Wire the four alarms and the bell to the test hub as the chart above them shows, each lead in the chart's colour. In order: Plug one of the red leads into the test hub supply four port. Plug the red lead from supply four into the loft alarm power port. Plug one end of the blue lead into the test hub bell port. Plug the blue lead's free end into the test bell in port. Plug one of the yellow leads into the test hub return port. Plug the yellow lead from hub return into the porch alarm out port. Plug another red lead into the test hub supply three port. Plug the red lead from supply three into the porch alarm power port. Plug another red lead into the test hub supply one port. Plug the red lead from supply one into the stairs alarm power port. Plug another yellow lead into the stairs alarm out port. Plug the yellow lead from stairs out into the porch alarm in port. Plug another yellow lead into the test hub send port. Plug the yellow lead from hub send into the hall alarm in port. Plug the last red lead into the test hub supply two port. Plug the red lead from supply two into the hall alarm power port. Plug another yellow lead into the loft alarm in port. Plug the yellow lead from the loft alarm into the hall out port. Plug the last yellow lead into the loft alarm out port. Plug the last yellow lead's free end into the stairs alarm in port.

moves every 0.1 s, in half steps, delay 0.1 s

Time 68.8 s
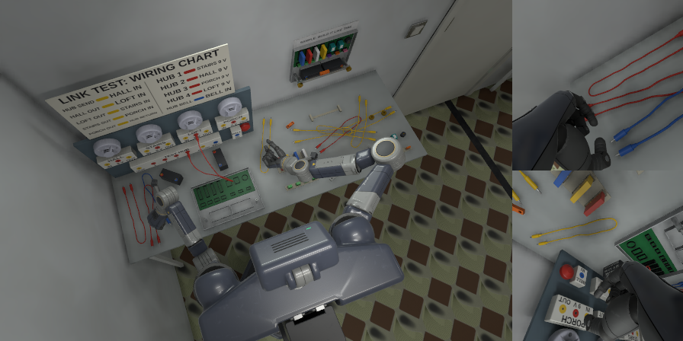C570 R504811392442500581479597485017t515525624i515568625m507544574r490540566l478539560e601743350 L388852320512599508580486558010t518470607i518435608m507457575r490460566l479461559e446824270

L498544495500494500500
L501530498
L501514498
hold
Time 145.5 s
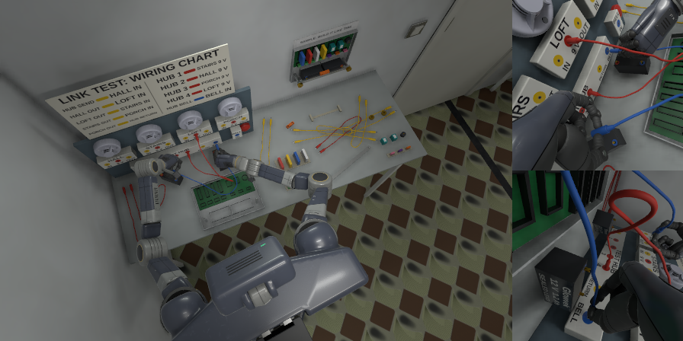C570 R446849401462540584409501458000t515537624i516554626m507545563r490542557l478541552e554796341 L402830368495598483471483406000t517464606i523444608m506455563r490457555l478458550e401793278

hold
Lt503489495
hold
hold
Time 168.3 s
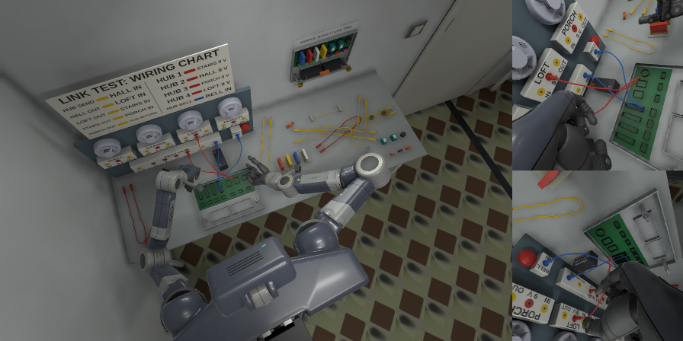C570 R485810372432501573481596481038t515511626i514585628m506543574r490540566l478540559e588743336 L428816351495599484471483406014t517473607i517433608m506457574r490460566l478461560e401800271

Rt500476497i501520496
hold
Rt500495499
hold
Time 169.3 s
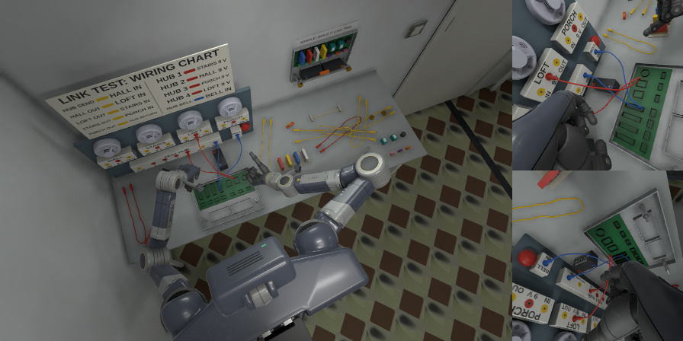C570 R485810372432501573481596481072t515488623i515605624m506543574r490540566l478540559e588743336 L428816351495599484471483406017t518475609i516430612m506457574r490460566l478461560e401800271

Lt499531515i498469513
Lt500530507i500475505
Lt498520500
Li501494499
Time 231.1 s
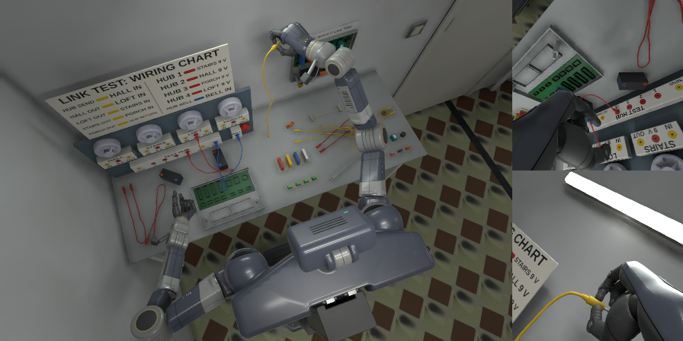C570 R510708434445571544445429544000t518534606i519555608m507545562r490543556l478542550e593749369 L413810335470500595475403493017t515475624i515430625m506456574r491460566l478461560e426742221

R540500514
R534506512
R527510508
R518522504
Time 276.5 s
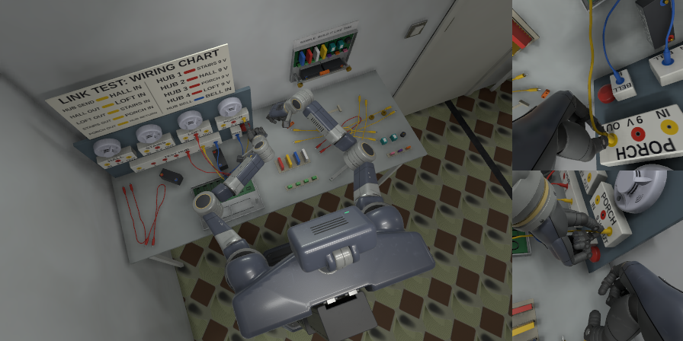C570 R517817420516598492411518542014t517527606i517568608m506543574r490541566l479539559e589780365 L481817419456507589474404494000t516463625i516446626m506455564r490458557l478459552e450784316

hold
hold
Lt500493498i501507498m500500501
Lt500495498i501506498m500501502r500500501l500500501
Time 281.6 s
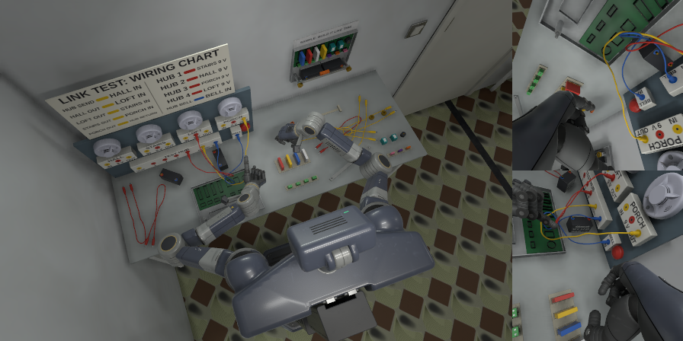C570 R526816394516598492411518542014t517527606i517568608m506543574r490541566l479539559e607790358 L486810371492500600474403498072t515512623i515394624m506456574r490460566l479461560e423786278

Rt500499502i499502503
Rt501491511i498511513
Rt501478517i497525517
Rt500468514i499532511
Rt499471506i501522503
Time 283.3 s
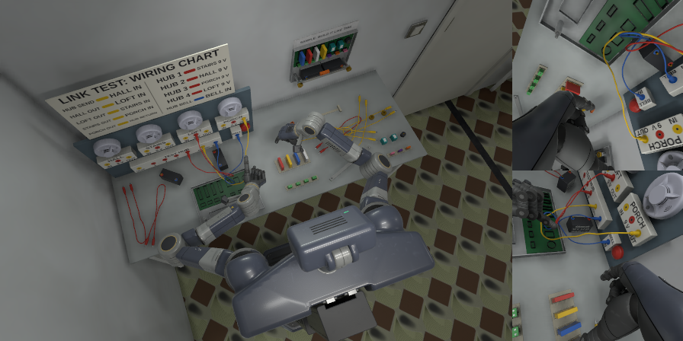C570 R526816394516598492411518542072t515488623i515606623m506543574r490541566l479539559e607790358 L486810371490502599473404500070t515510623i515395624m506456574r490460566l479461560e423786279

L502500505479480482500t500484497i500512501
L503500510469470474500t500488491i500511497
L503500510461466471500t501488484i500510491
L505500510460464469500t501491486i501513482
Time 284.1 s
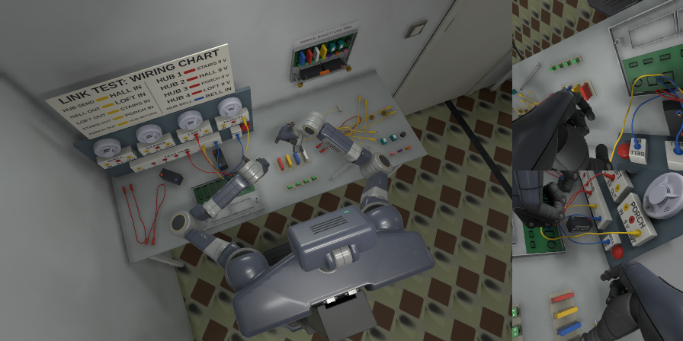C570 R527816394516598492411518542072t515488623i515606623m506543574r490541566l479539559e607790358 L486813374462557573434428522022t517478606i516426608m506456574r490460566l479461560e432783299

L500500513458464468500t500501499i500501499m500500499r500500499l500500499
L499502515460464469500t499505500i500503500m500500501r500501500
L497502514460462469500t500501500i501505500m500500501r500500501
L495502513462464469500t500498501i500504501m500500501r500500501
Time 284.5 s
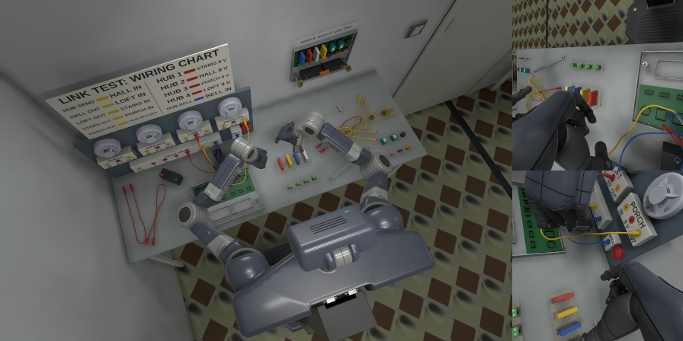C570 R527816394516598492411518542072t515488623i515606623m506543574r490541566l479539559e607790358 L485815376465587534411458517018t517477606i517433607m506456574r490460566l479461559e439782308

L495504513464466470500t500496500i500503500l500500501
L496504511465468473500t501496500
L495502507473476480500t500499499i500502499m500500499r500500499l501500500e514490516
L497502503485484488500t501497499i501504499m500500497r500500497l501500498
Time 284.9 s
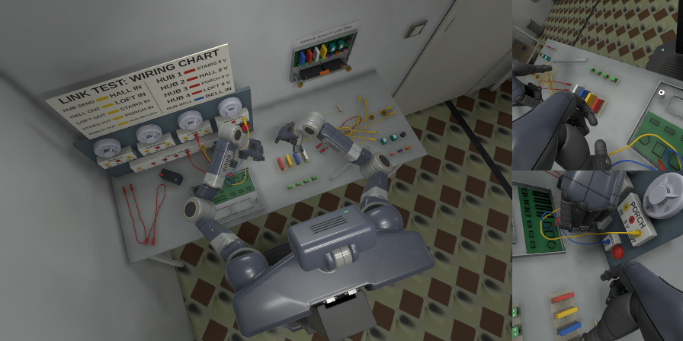C570 R527816394516598492411518542072t515488623i515606623m506543574r490541566l479539559e607790358 L485816378480598503402480503012t517472606i518435607m506456574r490460566l479461560e443781313

L498500499494492494500t500501500i500501500m499500500r500500499l501500500
L501500498t500498500i500502500m500500499l500500499
Lt500499501i500498501m500500502r500500501l500500501
Lr500500501
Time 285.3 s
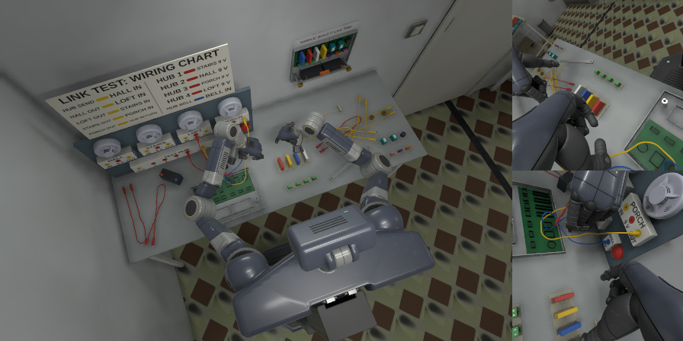C570 R527816394516598492411518542072t515488623i515606623m506543574r490541566l479539559e607790358 L485816378483599500401483500009t517471606i518437607m506456573r490460565l479461559e443781313

hold
hold
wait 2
B500502502
B499510510
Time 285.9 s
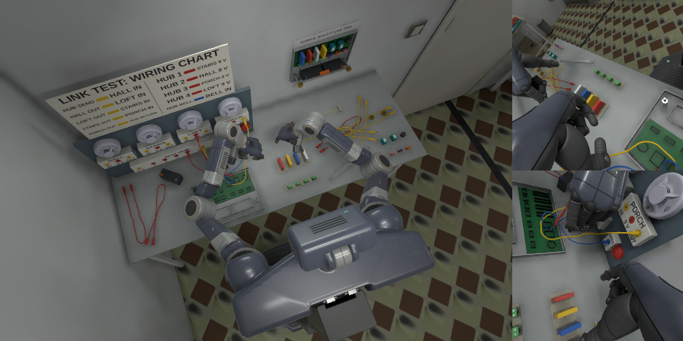C570 R526816394516598492411517541072t515488623i515606623m506543574r490541566l479539559e607790358 L485816378483598500402483500010t518470607i518435608m506456574r490460566l479461559e443781313

B498524523
B496538536
B495548547
L487498490501500498500 B494554553
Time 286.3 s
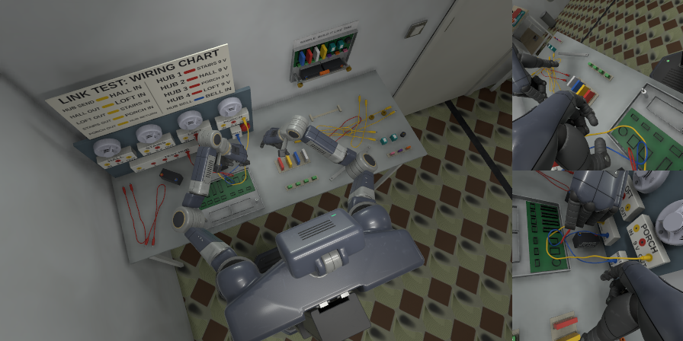C570 R499816385516598494407517532072t515488623i515606623m506543574r490541566l479539559e582790357 L459816365482598498402482490010t518470607i518435608m506456574r490460566l479461559e424781295

B494556555
B494552551
L512498500 B495544544
B496533533
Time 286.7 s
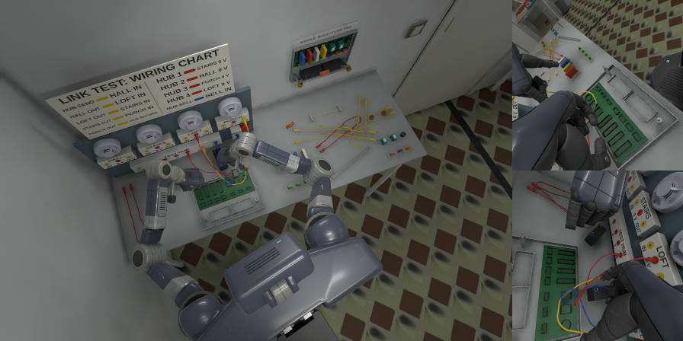C570 R458816364518598497403518517072t515488623i515606623m506543574r490541566l479539559e547790351 L422816338484599496405483475010t518470607i518435608m506456574r490460566l479461559e400781265

B498520520
R508500506499502502500
hold
hold
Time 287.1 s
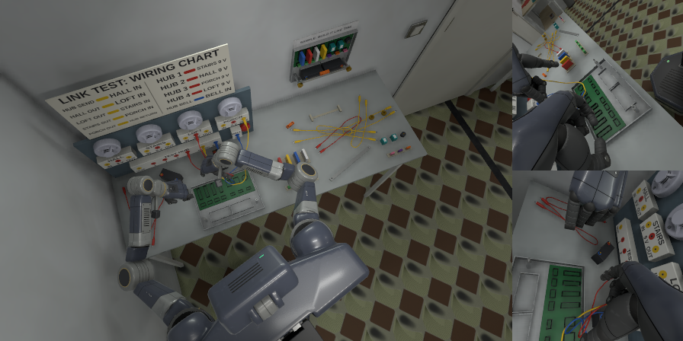C570 R451816360517598497403518514072t515488623i515606623m506543574r490541566l479539559e539790349 L416816332484599495406483472010t518470607i518435608m506456574r490460566l479461559e395781258

hold
hold
hold
hold
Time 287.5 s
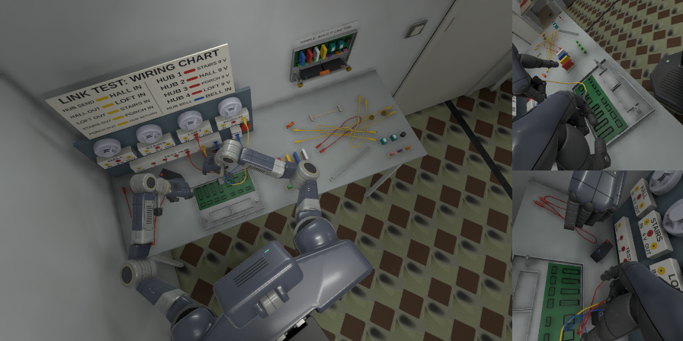C570 R451816360517598497403517514072t515488623i515606623m506543574r490541566l479539559e539790349 L416816333483598495406483472010t518470607i518435608m506456574r490460566l479461559e395781258

hold
R504500501
hold
hold
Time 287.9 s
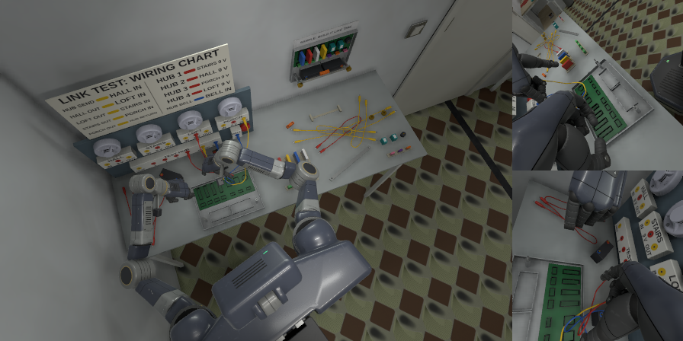C570 R451816360517598497403517514072t515488623i515606623m506543574r490541566l479539559e539790349 L416816333483598495406483472010t518470607i518435608m506456574r490460566l479461559e395781258

hold
hold
hold
hold
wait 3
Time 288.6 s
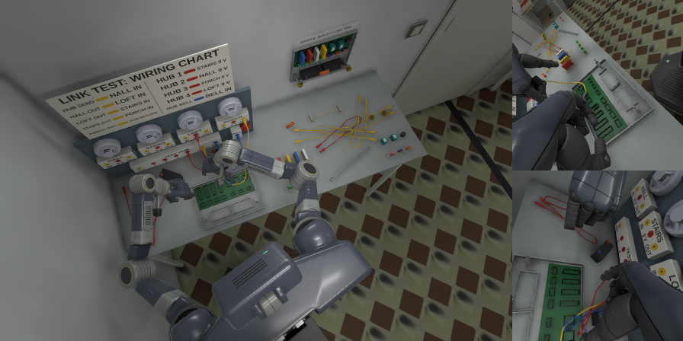C570 R451816360517598497403517514072t515488623i515606623m506543574r490541566l479539559e539790349 L416816333483598495406483472010t518470607i518435608m506456574r490460566l479461559e395781258

R500498497
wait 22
R501500498506494499500t500510502i500486502 L500502487502490501500
R500500497514484498500t500514502i500482502 L498508476502478501500
R499502494525472494500t500514501i500484501 L496514459503462500500
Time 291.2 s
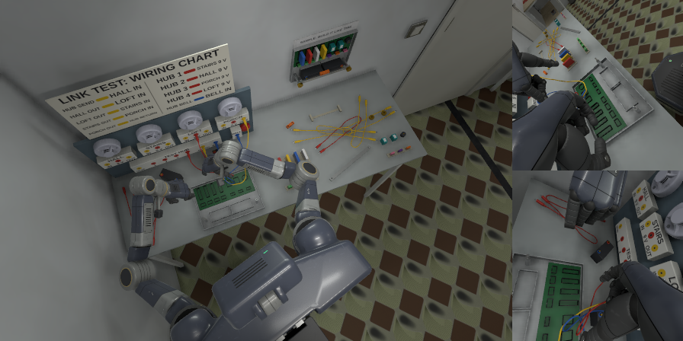C570 R451816360518598503402518510059t515495624i515594625m506543574r490541566l479539559e539790349 L416817331483598494408482464010t518470607i518435608m506456574r490460566l479461559e394784254

R499504494534462491500i500488500 L493520445506446499500
R499504494540456490500i500488500 L491522436506438502500
R501504496541454488500i500488500 L493524432506436502500e503554405
R501506498541452488500t500501498i500488500 L495524434507434500500e514554408
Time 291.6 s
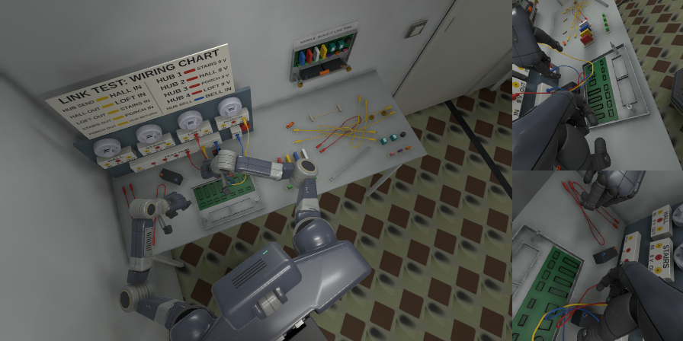C570 R451817361519591536405526485042t516504625i515578625m506543574r490541566l479539559e538787351 L414822317486599491433484427010t518470607i518435608m506456574r490460566l479461559e393796234

R503508500540452490500t500508499i500493500 L494524438506434499500
R504508501540452490500t500511500i500495500e515484506 L489522444504436501500
R504508501542452491500t500512500i500496500e518482506 L484522451504436501500
R504510501542454491500t500511500 L477524458504434501500
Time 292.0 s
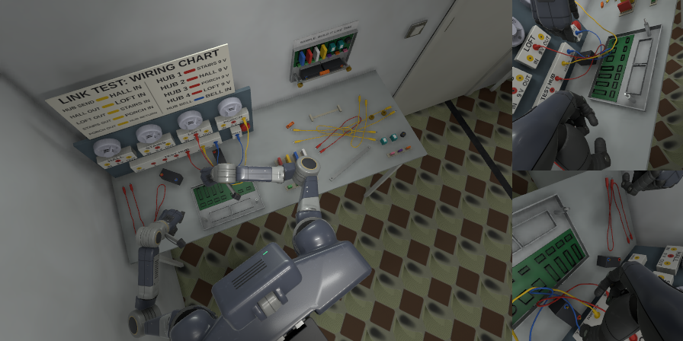C570 R450818362509576565416540464030t516512624i515571626m506543574r490541566l479539559e540784352 L412827306490599490471488405010t518470607i518435608m506456574r490460566l479461559e398805220

R506510499540454490500t500511500 L471524466504434501500
R506508502541452488500t500502500i500495499r500500499 L468524469504436501500
R506510505541452488500t500508498i501488497m500500498r500500498l500500498 L468526469504436501500
R506510505540454490500t500501500i500498500m501500500r500499500l500500501 L468524469505434504500
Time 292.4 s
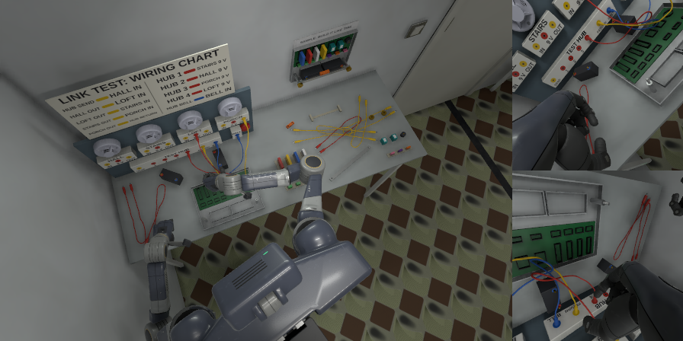C570 R450820364483548586438563452016t516522624i516565625m506543574r490541566l479539559e547781352 L404833298496600491527492404010t518470607i518435608m506456574r490460566l479461559e413818209

R506510505542454491500t500510498i500493498m500500499r500500499l500500499e533478502 L466524472505434504500e550528490
R508510506542452491500t499500501i499507502m500500501r500500501l500500501 L458524479504436501500e537520500
R508510506540452490500i499505501 L452526487504436501500e525514514
R507510508540454490500 L449526495503434502500e509508522
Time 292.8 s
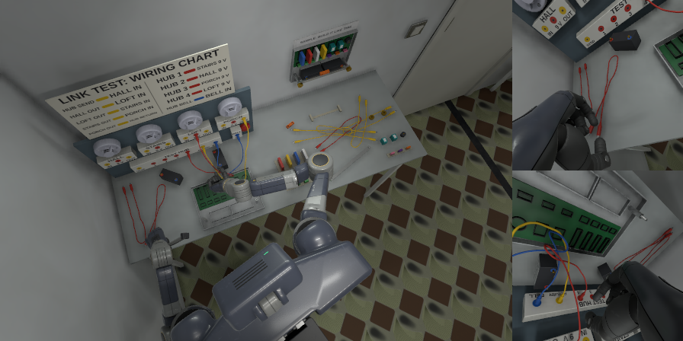C570 R450821365457526587458579456011t515528624i515564625m506543573r490540566l479539559e553777353 L396838294499600493565496424010t518470607i518435608m506456574r490460566l479461559e422822208

R506508509541454488500 L446524499505434504500e497502528
R506508509540454490500i500501500 L443524503506434502500e486498532
R506506509536458492500 L443526500506436502500e481494536
R504504505526468492500 L448528499506442502500e482494534
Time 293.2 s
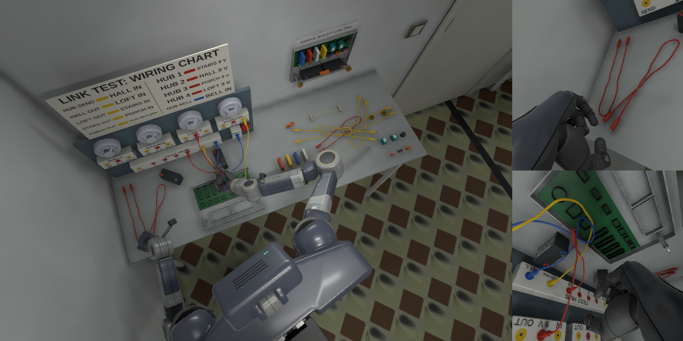C570 R450822367428504569479594473015t515525625i515568625m506543574r490540566l479539559e561770352 L382845294500600497596499471010t518470607i518435608m506456574r490460566l479461559e421823215

R503502502516480495500 L457534500504448501500e486494529
R502500501508490499500 L470546500503464502500e498498519
R500498500503498500500 L486554499502482501500e511504506
L497546498e511506498
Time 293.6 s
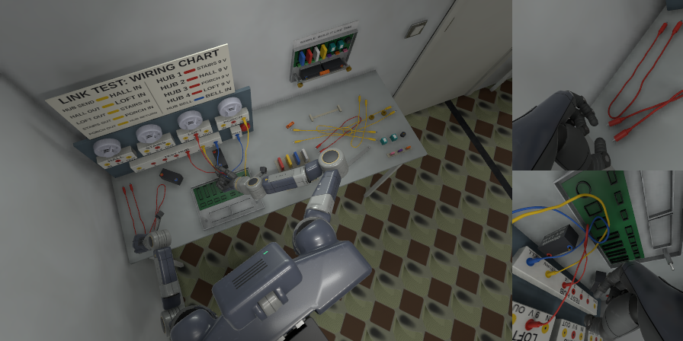C570 R450823368421500562484597479016t515525625i515568626m506543574r490540566l479539559e563768352 L375853294500600500600500498010t518470607i518435608m506456574r490460566l479461559e420822219

R502498497 L500530497
L502514497
R501500498
hold
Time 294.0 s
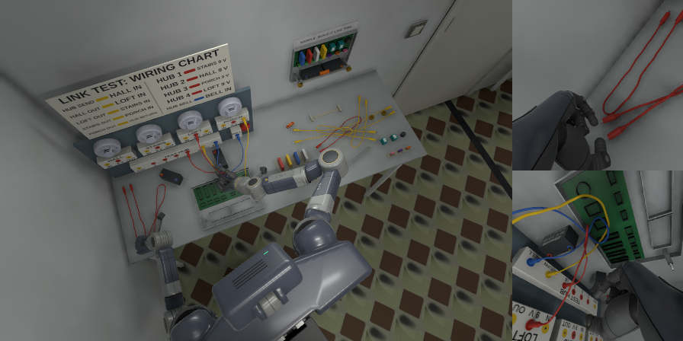C570 R450823367422500562484597479016t515525625i515568626m506543574r490540566l479539559e562768352 L375859294500600500600500499010t518470607i518435608m506456574r490460566l479461559e422823219

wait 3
L498500499
hold
hold
L501498498
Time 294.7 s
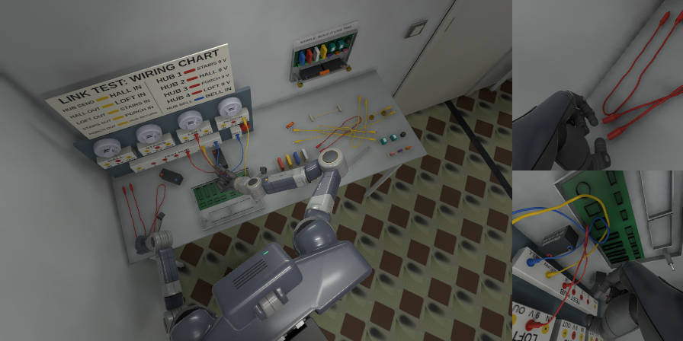C570 R450823367422500562484597479016t515525625i515568626m506543574r490540566l479539559e562768352 L375859294500600500600500499010t518470607i518435608m506456574r490460566l479461559e422823219

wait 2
L502514501
L502528504500498500500
L502538504
L502540504
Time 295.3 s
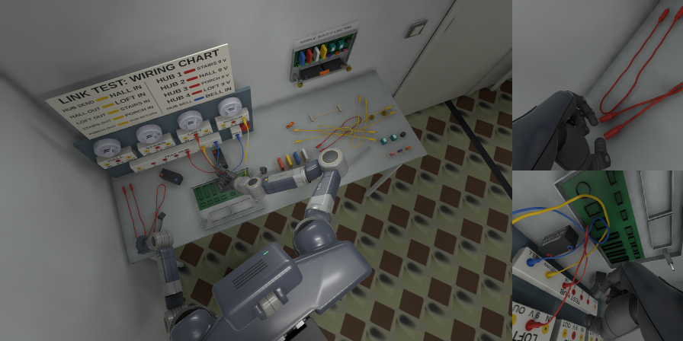C570 R450823367422500562484597479016t515525625i515568626m506543574r490540566l479539559e562768352 L375863295500600500600500500010t518470607i518435608m506456574r490460566l479461559e423824220

L506534502502500501500
L508526499
L510516497
L510508497
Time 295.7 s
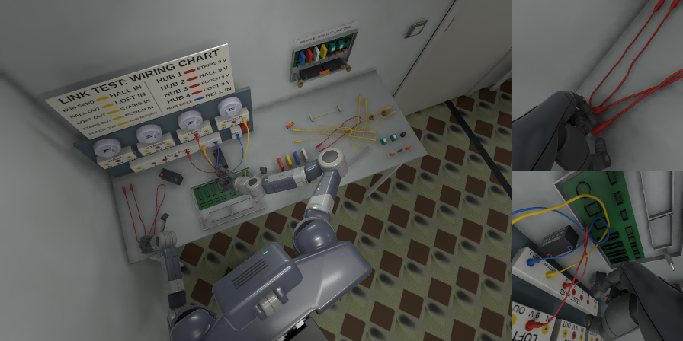C570 R450823368422500562484597479016t515525625i515568626m506543574r490540566l479539559e562768352 L376870296500600500600500500010t518470607i518435608m506456574r490460566l479461559e425825219

hold
hold
hold
Lt500495500i500505500
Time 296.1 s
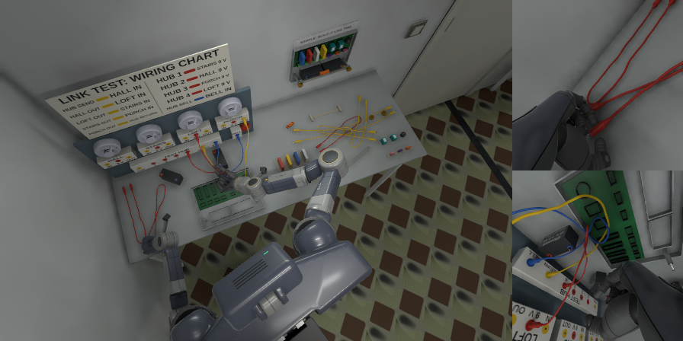C570 R450823367422500562484597479016t515525625i515568626m506543574r490540566l479539559e562768352 L377871296500600500600500500010t518470607i518435608m506456574r490460566l479461559e426825219

hold
Li500505500
Li501505500
Lt500499500i501505500
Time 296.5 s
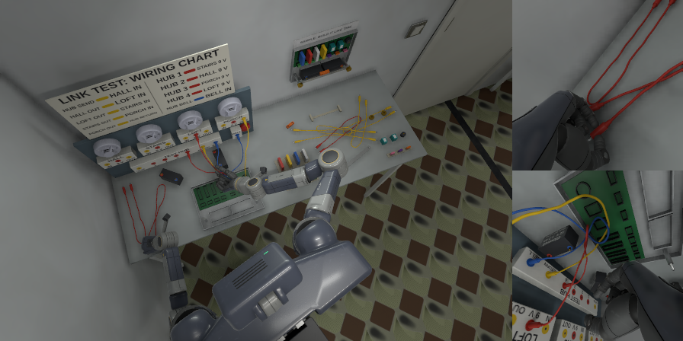C570 R450823367422500562484597479016t515525625i515568626m506543574r490540566l479539559e562768352 L377871296500600500600500500003t518466607i518440608m506456574r490460566l479461559e426825219

Lt500499500i500503500
Lt500500498i500502498m500500499
Lt501494495i501506495m500500497r500500497l500499498
Lt501489493i502511493l501500497
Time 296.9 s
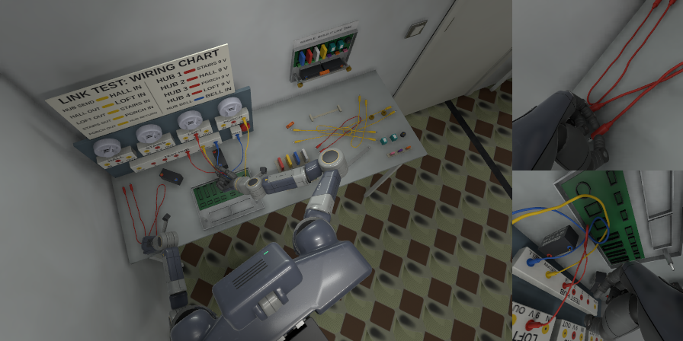C570 R450823367422500562484597479016t515525625i515568626m506543574r490540566l479539559e562768352 L377871296500600500600500500002t517466606i518443608m506456574r490460566l479461559e426825219

Lm500500497r500500497
L501496498t501487494i502512494m500500497r500500497l501500498
L501492498m500500497r500500497l500500498
L502480501m500500497r500500497l500500498
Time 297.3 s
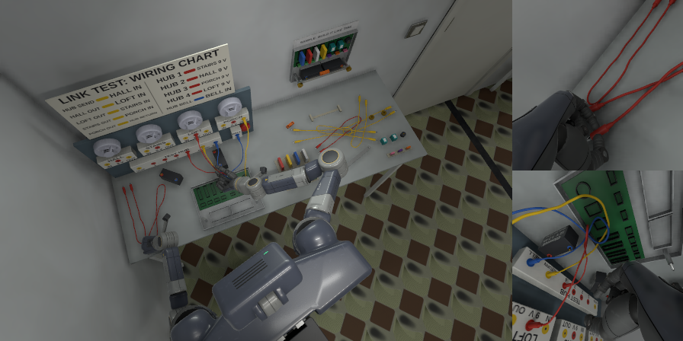C570 R450823367422500562484597479016t515525625i515568626m506543574r490540566l479539559e562768352 L377871296500600500600500500000t518465606i522444608m506456570r490460562l479461556e426825219

L502462504m500500497r500500497l500500498
L504446508500504500500e473488510
L507436518498510499500t504487493i496510493m500500497r500499497l500499498e463482512
L516432532497524498500e461480518
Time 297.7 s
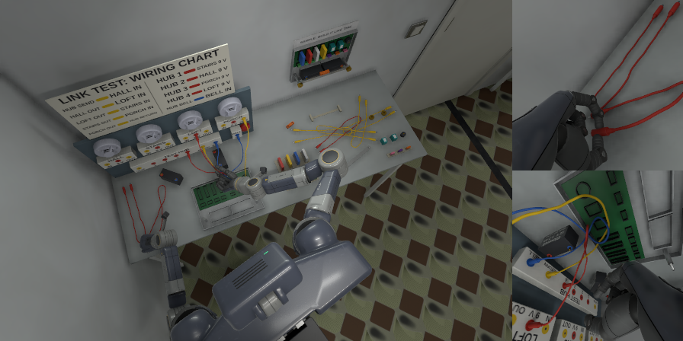C570 R450823367422500562484597479016t515525625i515568626m506543574r490540566l479539559e562768352 L378863297500600500600500499000t516465606i525446607m506456567r490460559l479461554e423824220

L526432549497542498500i498511493m500500497l500499498e458476523
Re502512497 L525448544497540498500
Re513530490 L514474521m500499498r499499499l500499499
Re515544484 L505494504501504498500
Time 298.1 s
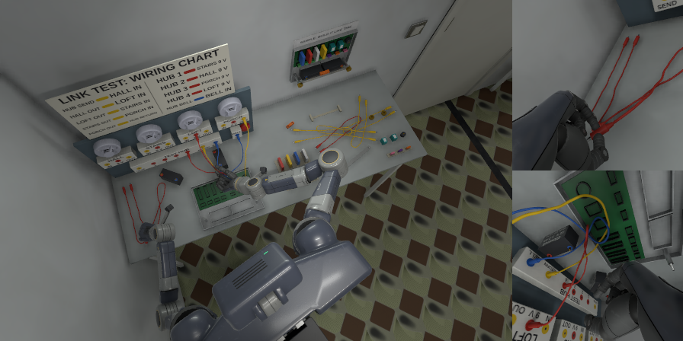C570 R450823368422501562484597479016t515525625i515568626m506543574r490540566l479539559e564771351 L382849306501600497596498473000t518465606i518444608m507456563r490459557l478459552e415819225

Re514548481
R500492497e511536486 L507490508501510498500t502488493r500498499
R501476496500498500500e507502498 L522464537497536498500
R500454493500494500500 L536442562495556496500
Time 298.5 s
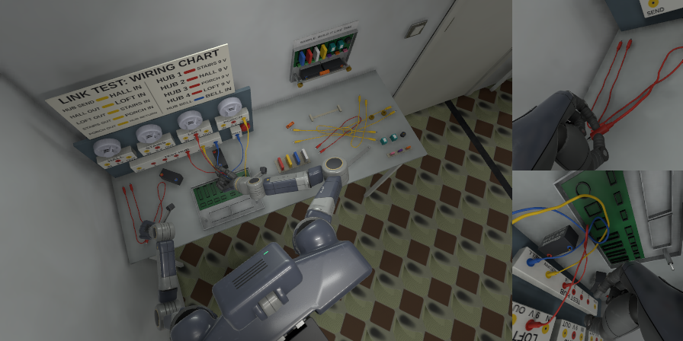C570 R450822367421501562484596479016t515525625i515568626m506543574r490540566l479539559e566777349 L384847309502600497594497466000t518465606i519444608m506455563r490458556l478459551e412817226

R497424490500490500500 L542434571496562495500
R495400486502488501500 L542434571496564495500
R496390485502486501500 L541434568496564495500
R494392481500486500500 L541434568496564495500
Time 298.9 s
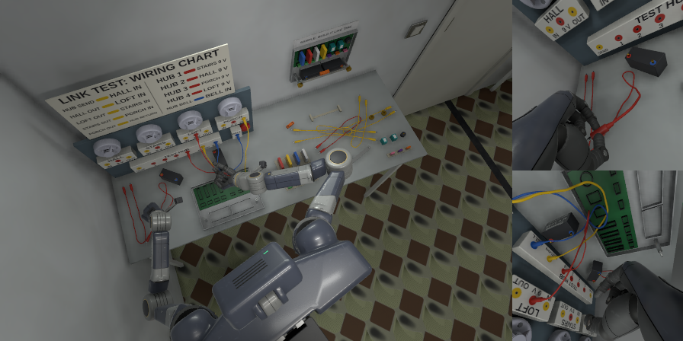C570 R449804365417500556486597478016t515525625i515568626m506543574r490540566l479539559e567755352 L393833324503600492568492427000t518465606i519444608m506455563r490457556l478459551e403807237

R489402472500488500500e495404494 L543434570496564495500e468434563
R480426457502492501500e487466500 L543434570496564495500
R466462435502494501500e461510516 L540434570496564495500
R457488420 L540436570496564495500
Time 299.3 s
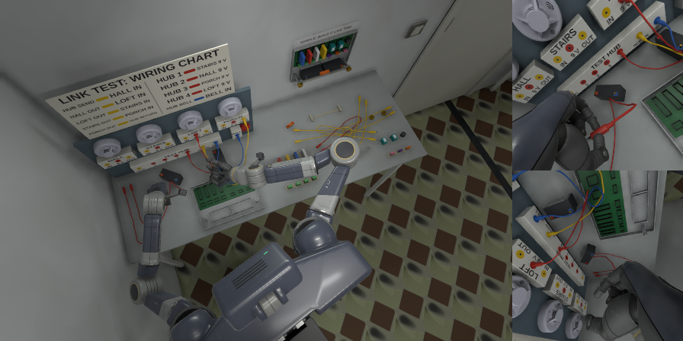C570 R446785357413500549487597478016t515525625i515568626m506543574r490540566l479539559e563743352 L402819340501599487524487404000t518465606i519444608m506455563r490457556l478459551e397792252

R453500415 L540436570496564495500
R460502423 L541436568496562495500
R472500444 L541436566496560495500
R485500466 L537444555496552495500
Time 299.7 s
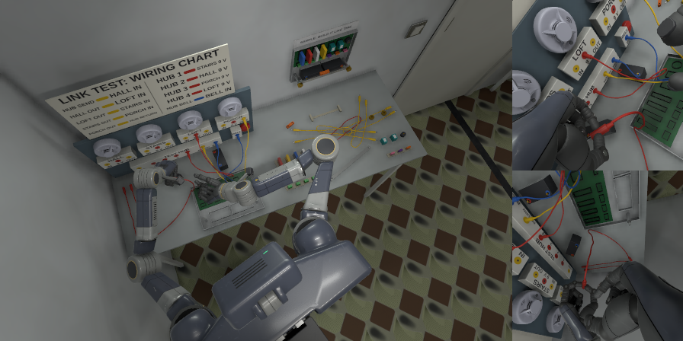C570 R436785341412500548488597478016t515525625i515568626m506543574r490540566l479539559e547748357 L411805356498599483476483404000t518465606i519444608m506455563r490457556l478459551e403775271

R496500485 L528460539500538497500
R502498494 L517476520501522498500
L505490506501510498500
hold
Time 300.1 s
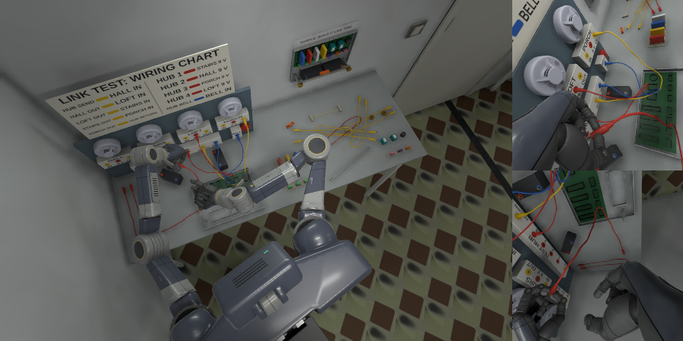C570 R435785338412500548487597478016t515525625i515568626m506543574r490540566l479539559e545749357 L416797364496598483453483414000t518465606i519444608m506455563r490457556l478459551e409766279

L496500495
hold
hold
hold
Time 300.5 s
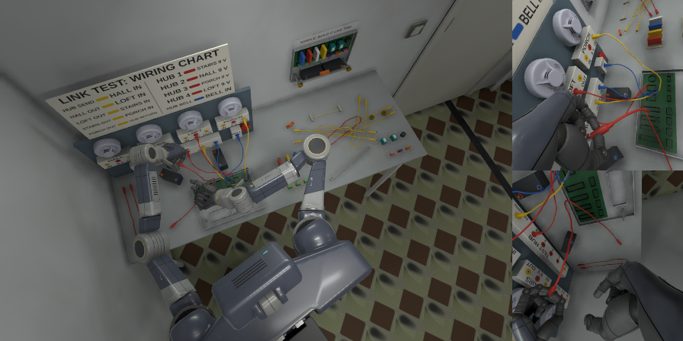C570 R435785338412500548487597478016t515525625i515568626m506543574r490540566l479539559e545749357 L416797364496598483452483414000t518465606i519444608m506455563r490457556l478459551e409766279

hold
L501500496
hold
L501498496
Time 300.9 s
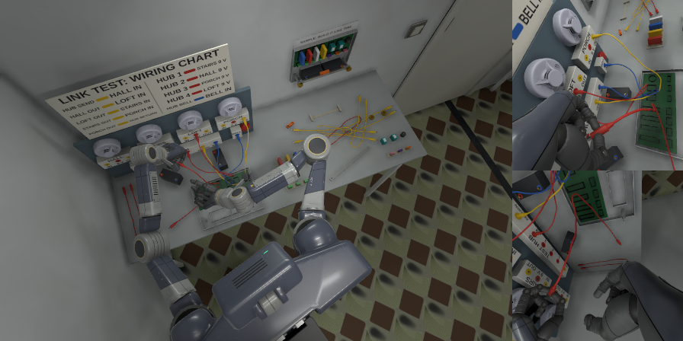C570 R435785338412500548487597478016t515525625i515568626m506543574r490540566l479539559e545749357 L416798364496598483452483414000t518465606i519444608m506455563r490457556l478459551e409767279

hold
hold
hold
hold
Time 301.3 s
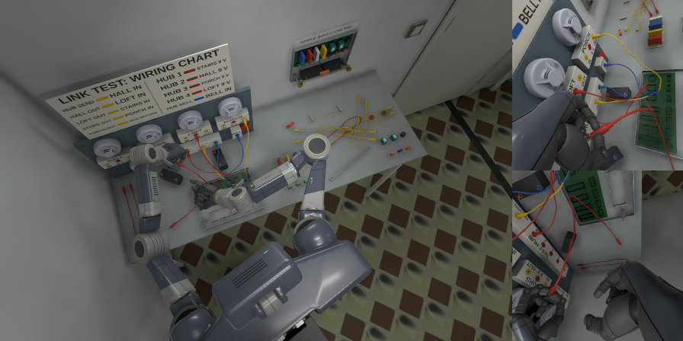C570 R435785338412500548487597478016t515525625i515568626m506543574r490540566l479539559e545749357 L416798364496598483452483414000t518465606i519444608m506455563r490457556l478459551e409767279

hold
hold
hold
hold
